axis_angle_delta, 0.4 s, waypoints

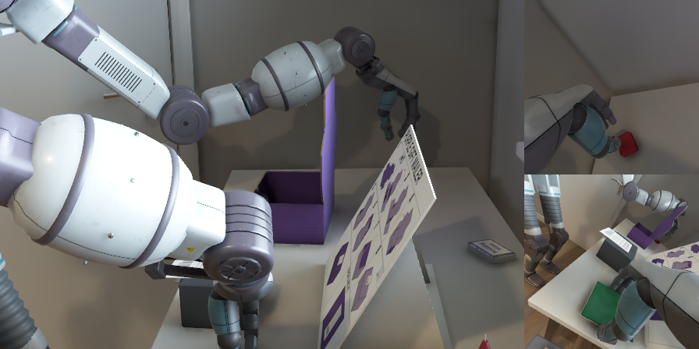R 543 -369 23, 0 0 -100, -2 100 0, 80, tips 22 8 153, 30 108 155, 6 109 154. L 846 565 127, 0 0 -100, -86 -52 0, 26, tips 21 -34 153, 30 -81 155, 6 -81 154. Base. Camera 671 -1273 543, -9 96 -27, 100 8 -4

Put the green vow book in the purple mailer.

right position: 0.1 1.9 6.5; rotation: -0.93 -0.37 0.00 0.1; gripper: 6.5; thumb: 0.1 1.4 0.0; index: 0.0 -1.0 0.0; middle: 0.0 -0.6 0.0
left position: 0.0 0.0 0.1; rotation: 0.31 -0.35 -0.88 0.6; gripper: 2.7; thumb: 0.0 0.0 0.0; index: 0.0 0.0 0.0; middle: 0.0 0.0 0.0
base: 0.0 0.0 0.0
